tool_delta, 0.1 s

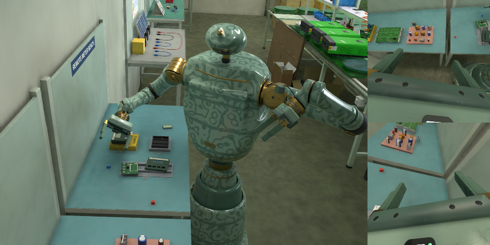R -270 829 1350, -11 38 -92, -86 -50 -10, 110. L 289 573 1026, -72 67 -16, 6 30 95, 110. Base. Camera 1774, 2 47 88, 100 -5 0

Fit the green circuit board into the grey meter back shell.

R477468479514492524500 L500500500 B500500500
